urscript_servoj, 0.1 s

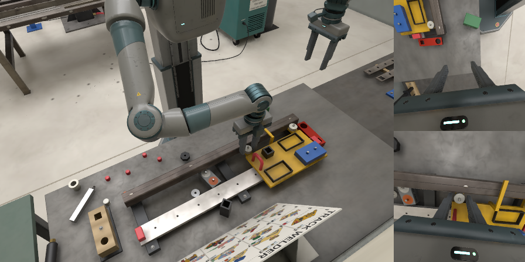R joints 55 19 -77 102 -122 96 -98, 521 -27 74, -1 1 -100, 9 100 1, 42. L joints 88 73 -93 134 86 -87 149, 423 362 258, 0 0 -100, -100 3 0, 69. Torso joints 830. Base. Camera 926 -448 835, -58 30 -76, 51 86 -5
servoj([0.9659, 0.3374, -1.3479, 1.7739, -2.1212, 1.6715, -1.7145]) # right
rq_move(172) # right
servoj([1.5362, 1.2673, -1.6205, 2.3362, 1.5003, -1.5199, 2.6072]) # left
rq_move(118) # left
set_torso([0.830])
set_base([0.000, 0.000, 0.0000])

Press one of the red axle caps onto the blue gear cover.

servoj([0.9961, 0.3557, -1.3267, 1.8335, -2.0798, 1.7157, -1.6844]) # right
set_base([0.000, 0.000, -0.0004])
